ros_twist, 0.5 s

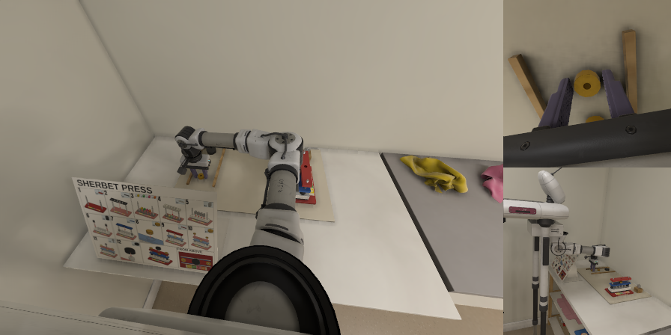R 702 298 826, 0 0 -100, -3 100 0, 37. Base. Head 7 50. Camera 247 9 1462, 64 8 -77, 12 -99 0

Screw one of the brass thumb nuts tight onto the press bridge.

twist: {linear: {x: -0.002, y: -0.013, z: 0.039}, angular: {x: 0.00, y: 0.00, z: 0.00}}
gripper: {position: 0.000}
cmd_vel: {linear: {x: 0.000, y: 0.000}, angular: {z: 0.000}}
head: {pan: 0.00, tilt: 0.00}
